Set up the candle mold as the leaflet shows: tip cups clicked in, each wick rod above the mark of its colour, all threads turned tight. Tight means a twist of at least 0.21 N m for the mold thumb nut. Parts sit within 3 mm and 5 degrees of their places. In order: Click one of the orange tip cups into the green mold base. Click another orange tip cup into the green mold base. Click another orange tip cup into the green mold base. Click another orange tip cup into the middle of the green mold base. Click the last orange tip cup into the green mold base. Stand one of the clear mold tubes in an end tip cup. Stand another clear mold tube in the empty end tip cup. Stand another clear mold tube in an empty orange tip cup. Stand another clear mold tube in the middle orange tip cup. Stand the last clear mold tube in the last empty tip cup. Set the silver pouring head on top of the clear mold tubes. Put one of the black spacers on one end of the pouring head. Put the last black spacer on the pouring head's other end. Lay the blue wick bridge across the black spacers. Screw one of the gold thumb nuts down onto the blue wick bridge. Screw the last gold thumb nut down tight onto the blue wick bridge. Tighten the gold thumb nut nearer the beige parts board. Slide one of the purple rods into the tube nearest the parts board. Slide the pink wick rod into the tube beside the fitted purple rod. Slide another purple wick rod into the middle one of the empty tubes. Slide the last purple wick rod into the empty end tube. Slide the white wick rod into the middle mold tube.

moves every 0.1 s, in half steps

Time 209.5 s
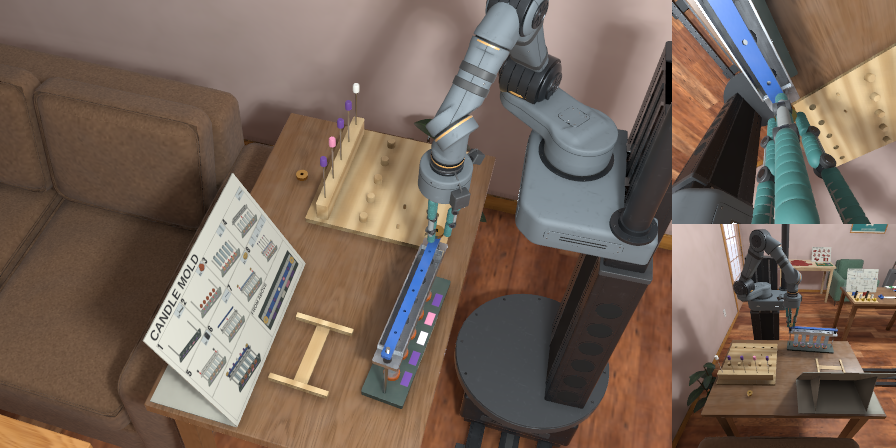C551 R552822510501600500401501512028e579709545

R500500500500610500500
R500500500500608498500
R500500500500608498500
R500500500500608500500
R500500500500608500500
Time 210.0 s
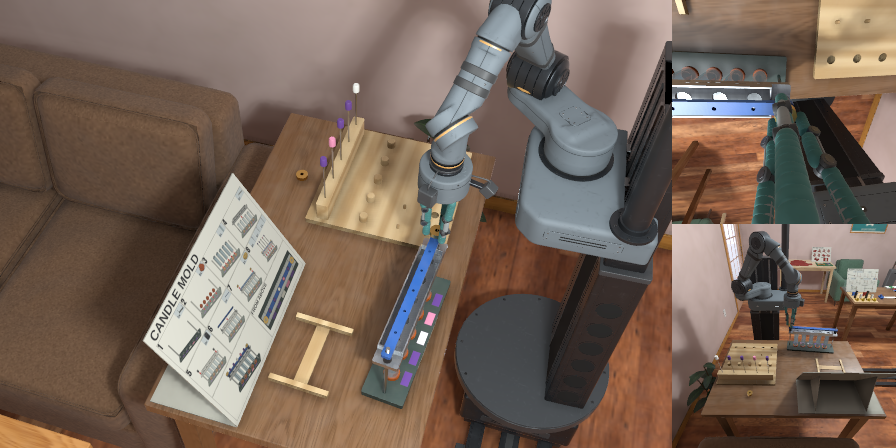C551 R552822510501600501470500595028e581711545

R500500500500608500500
R500500500500608500500
R500500500500608500500
R500500500500608500500
R500500500500608500500e511512502
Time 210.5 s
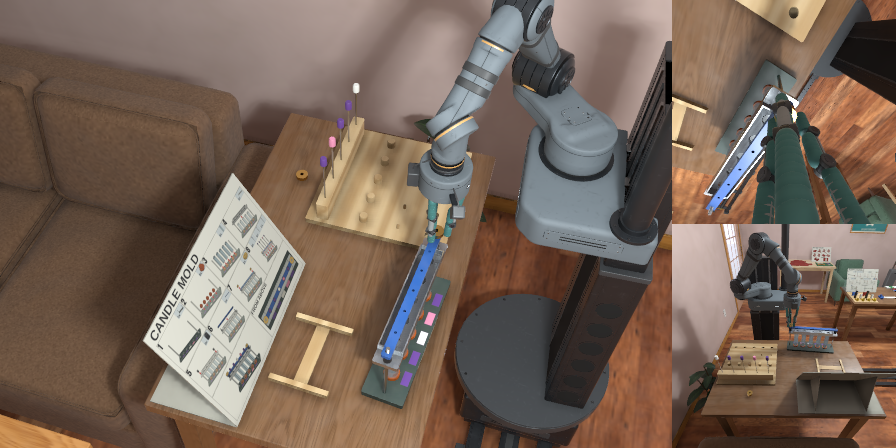C551 R552822510501600500559499581028e582712546

R500500500500608500500
R500500500500606500500e500500500
R500500500500608500500
R500500500500608498500
R500500500500608500500
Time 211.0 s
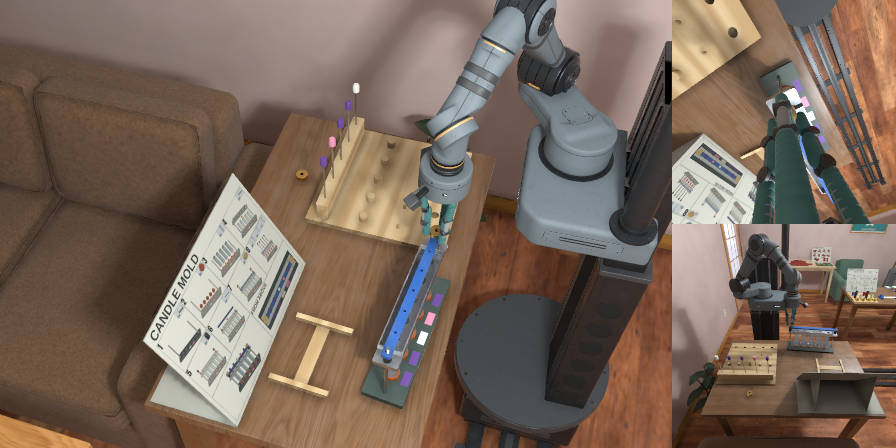C551 R552822510501600500598500480028e583714546

R500500500500600500500
R500500500500562498500
R500500500500522500500
hold
hold
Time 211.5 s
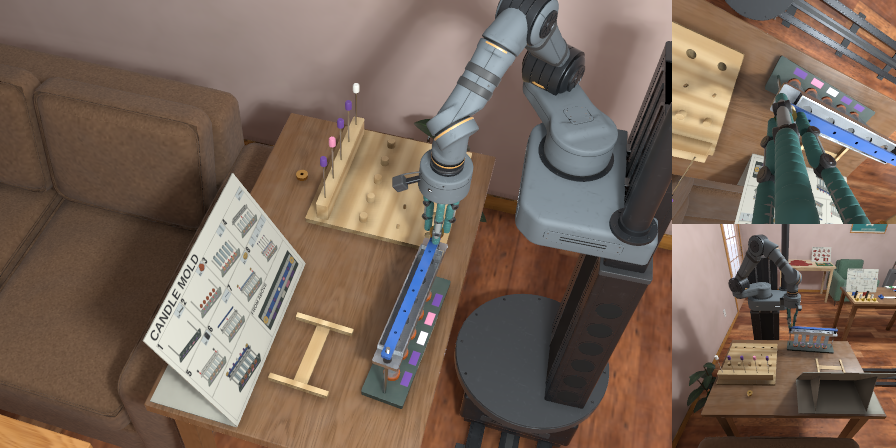C551 R552822510500600500577500436028e584714546

R500500500500500500510
R500500500500500500509
hold
hold
R500500500500492500500
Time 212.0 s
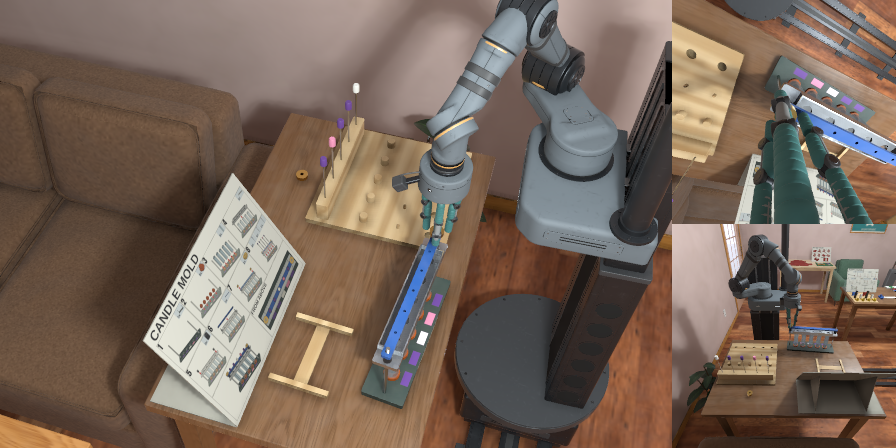C551 R552822510500600500577500436037e584714546

R500500500500452500500
R500500500500408500500
R498500500500390500500
R500500500500386500500
R500500500500386500500
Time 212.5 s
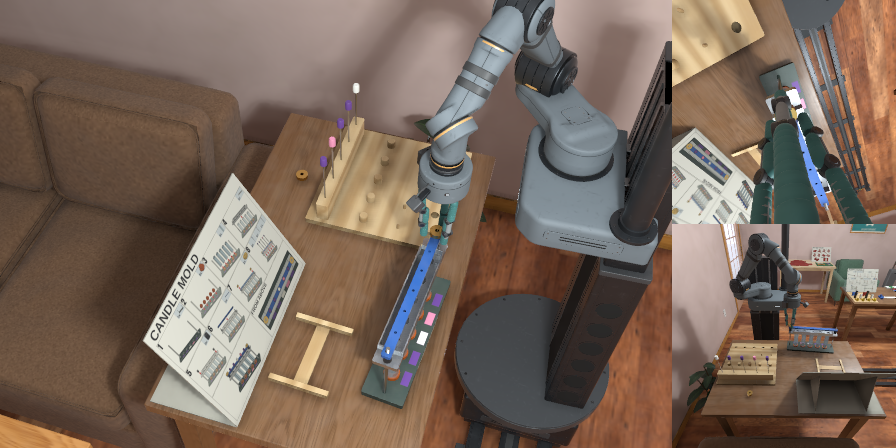C551 R552822510501600500600499500037e582712546

R500500500500388500500
R500500500500388500500
R500500500500388500500
R500500500500386500500
R500500500500386500500
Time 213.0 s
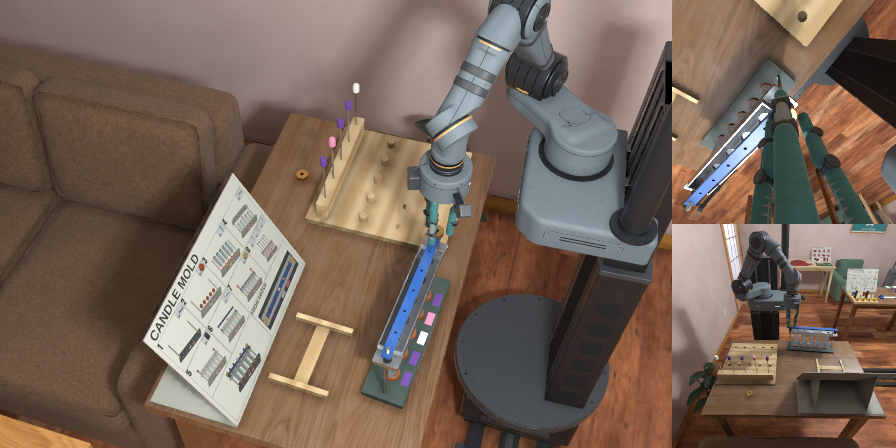C551 R552822510501600500536499593037e580710545

R500500500500388500500
R500500500500388500500
R500500500500386500500
R500500500500386500500
R500500500500386500500
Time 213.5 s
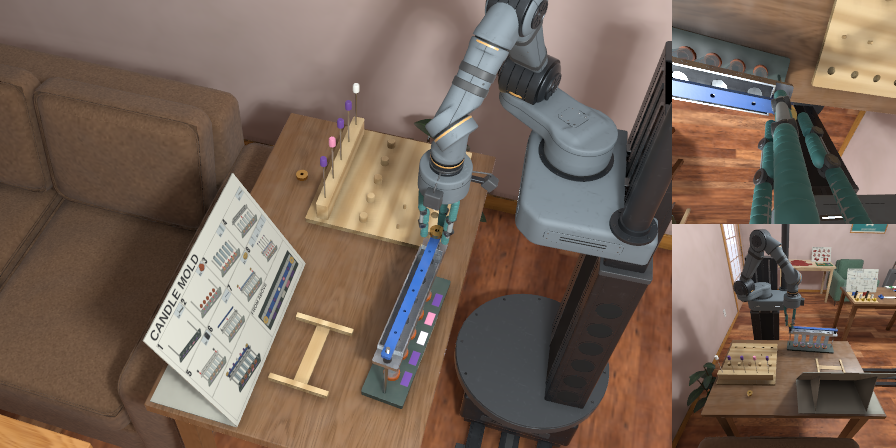C551 R552822510501600500434500575037e579708544

R500500500500388500500
R500502500500388500500
R500500500500386502500
R500500500500388502500
R500500500500386500500
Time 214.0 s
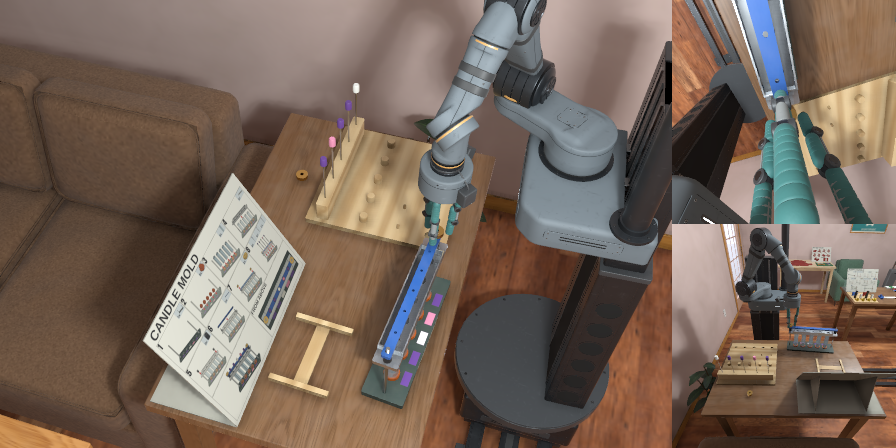C551 R552822510500600500403500476037e578707544

R500500500500386500500
R500500500500388500500
R500500500500388500500e500502500
R500500500500394500484
R500500502500436502500
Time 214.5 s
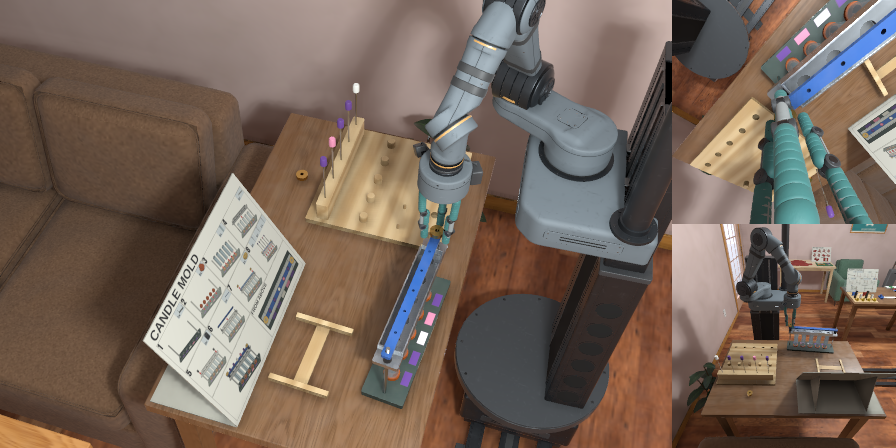C551 R552822510501600500474500403036e577707543

R500500500500480502500
hold
R500500500
hold
R500500500500508500500
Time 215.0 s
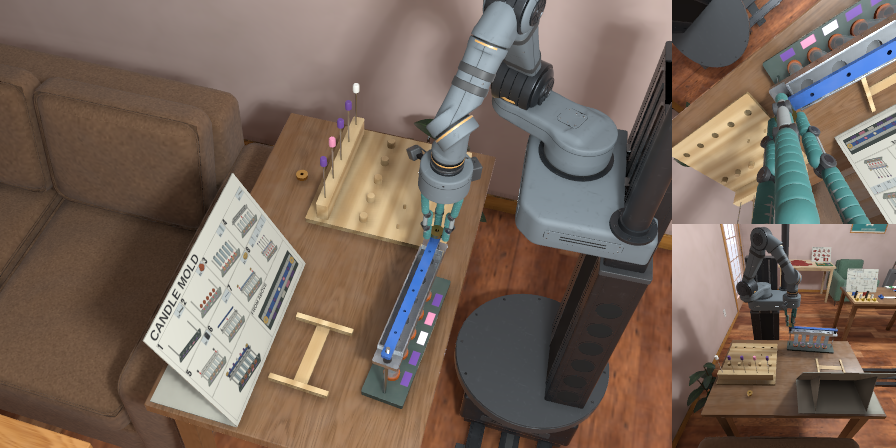C551 R552822510500600500483500401028e577706543

R500500500500546500490
R500500500500586498500
R500500500500602498500
R500500500500606500500
R500500500500608498500
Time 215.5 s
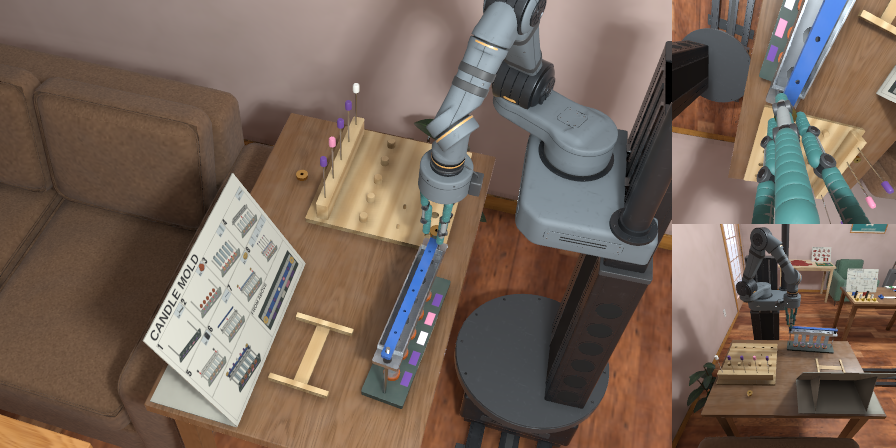C551 R552822510500600500420500440028e578707543

R500500500500606498500
R500500500500606500500e504510501
R500500500500606500500
R500500500500608498500
R500500500500608498500
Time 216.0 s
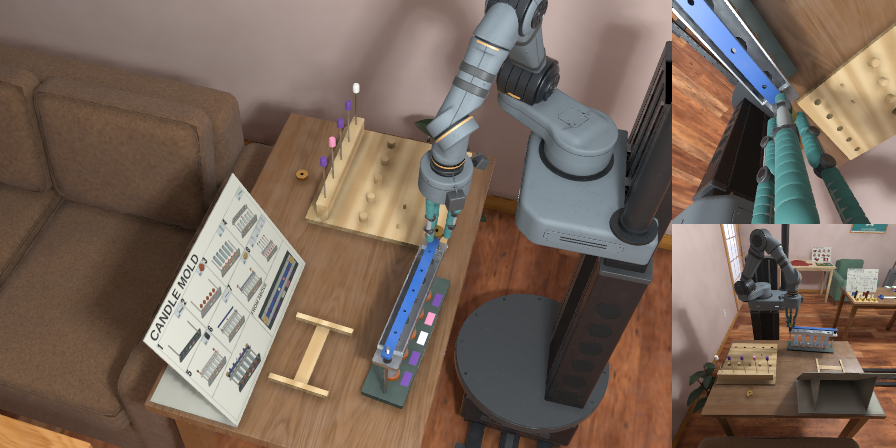C551 R552822510501600501407500537028e578708544

R500500500500606500500
R500500500500606500500
R500500500500608500500
R500500500500606500500
R500500500500606500500e509508505
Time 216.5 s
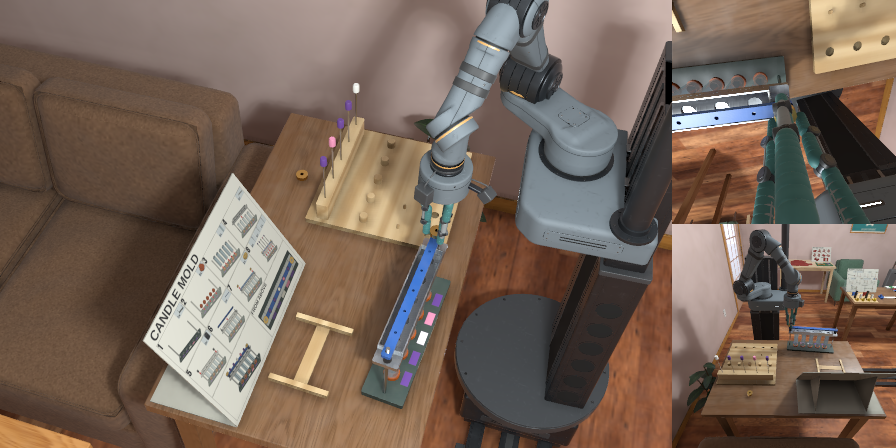C551 R552822510500600501484500599028e579709544

R500500500500606500500
R500500500500606500500
R500500500500606500500
R500500500500608500500
R500500500500608500500
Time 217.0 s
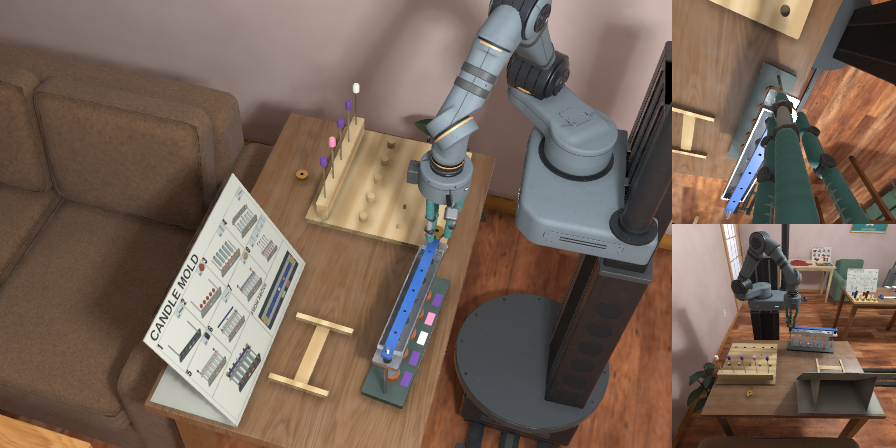C551 R552822510500600501569499572028e581711545

R500500500500606500500
R500500500500606500500
R500500500500606500500
R500500500500608500500e511512502
R500500500500606500500
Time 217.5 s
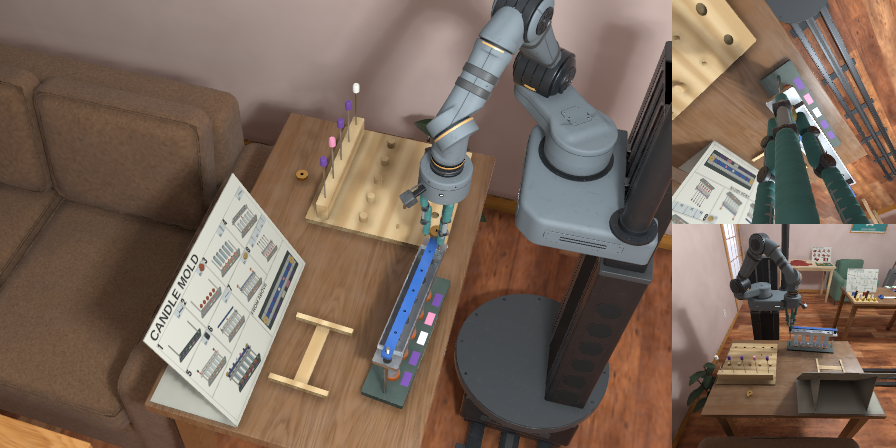C551 R552822510500600501595500468028e583713545

R500500500500600500500
R500500500500562500500
hold
R500500500500502500500
hold
